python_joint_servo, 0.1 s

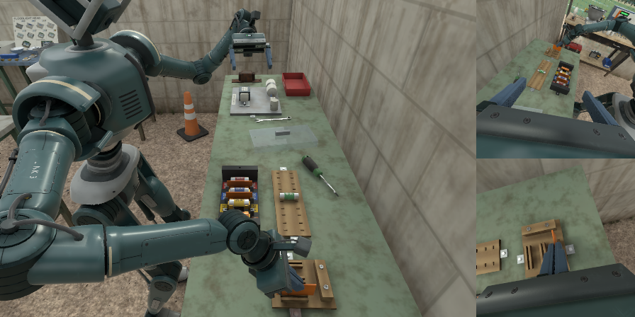R joints 88 74 -106 99 -115 42 38, 539 -417 76, 58 0 -82, 0 -100 0, 2. L joints 50 45 -11 102 -71 93 -32, 454 193 330, 12 -86 -50, -99 -15 3, 110. Torso joints 452. Camera 437 -706 623, -3 80 -61, 100 3 -2
right.servo_j([1.541, 1.292, -1.857, 1.729, -2.016, 0.733, 0.666])
right.gripper.move(0.002)
left.servo_j([0.866, 0.781, -0.199, 1.784, -1.233, 1.622, -0.567])
left.gripper.move(0.110)
torso.move(0.452)

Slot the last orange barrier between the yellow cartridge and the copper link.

right.servo_j([1.591, 1.321, -1.815, 1.837, -2.021, 0.845, 0.708])
right.gripper.move(0.000)
left.servo_j([0.865, 0.782, -0.198, 1.784, -1.232, 1.623, -0.567])
